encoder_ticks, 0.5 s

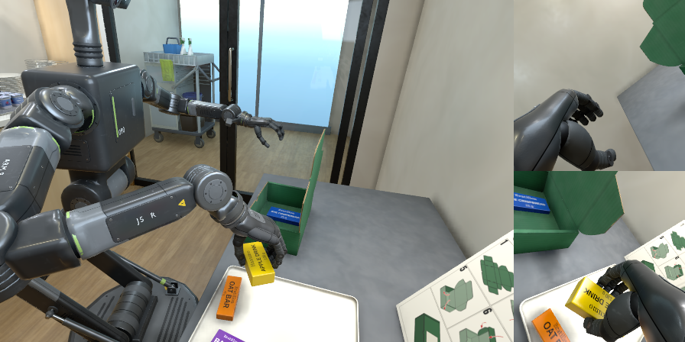R joints 40 69 -39 113 64 -62 18, 465 -321 120, 0 -1 -100, 95 32 0, 43, tips 16 16 124, 21 74 126, 4 74 125, -12 74 122, -28 73 109. L joints 6 67 -11 107 58 -15 8, 527 358 148, 59 -19 -79, -75 25 -62, 54, tips 15 -12 124, 21 -81 125, 4 -82 125, -12 -82 122, -28 -84 109. Torso joints 298. Base. Camera 450 -799 557, 1 90 -43, 100 1 5
2505,2831,1602,3329,2772,1345,2255,43,16,16,124,21,74,126,4,74,125,-12,74,122,-28,73,109,2113,2805,1919,3266,2706,1875,2134,54,15,-12,124,21,-81,125,4,-82,125,-12,-82,122,-28,-84,109,298,0,0,2048

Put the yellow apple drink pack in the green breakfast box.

2529,2809,1599,3283,2954,1345,1950,28,14,40,119,21,62,124,4,66,123,-12,71,121,-27,71,109,2112,2805,1919,3266,2705,1875,2133,54,15,-13,124,21,-81,125,4,-81,125,-12,-82,122,-28,-84,109,298,0,0,2048
